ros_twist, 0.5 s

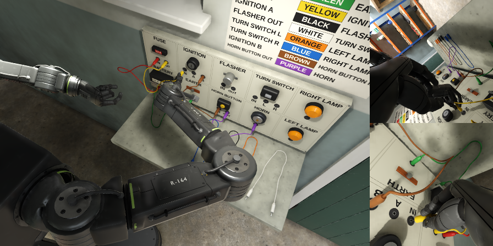R 607 -103 219, 97 24 -2, -9 30 -95, 2, tips 8 29 105, 21 40 105, 6 47 106, -8 36 47, -18 35 42. L 433 40 245, 87 -42 -24, 48 84 25, 22, tips 13 -22 105, 20 -56 106, 5 -57 105, -8 -34 56, -18 -33 50. Base. Camera 85 -420 868, 47 27 -84, 48 -88 -1

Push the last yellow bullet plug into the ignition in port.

right_twist: {linear: {x: 0.024, y: -0.001, z: 0.001}, angular: {x: 0.00, y: 0.01, z: 0.00}}
right_gripper: {position: 0.000}
right_thumb: {thumb_x: 0.000, thumb_y: 0.000, thumb_z: 0.000}
right_index: {index_x: 0.000, index_y: 0.000, index_z: 0.000}
right_middle: {middle_x: 0.000, middle_y: 0.000, middle_z: 0.000}
right_ring: {ring_x: 0.000, ring_y: 0.000, ring_z: 0.000}
right_little: {little_x: 0.000, little_y: 0.000, little_z: 0.000}
left_twist: {linear: {x: -0.001, y: 0.000, z: 0.000}, angular: {x: 0.00, y: 0.00, z: 0.00}}
left_gripper: {position: 0.022}
left_thumb: {thumb_x: 0.000, thumb_y: 0.000, thumb_z: 0.000}
left_index: {index_x: 0.000, index_y: 0.000, index_z: 0.000}
left_middle: {middle_x: 0.000, middle_y: 0.000, middle_z: 0.000}
left_ring: {ring_x: 0.000, ring_y: 0.000, ring_z: 0.000}
left_little: {little_x: 0.000, little_y: 0.000, little_z: 0.000}
cmd_vel: {linear: {x: 0.000, y: 0.000}, angular: {z: 0.000}}
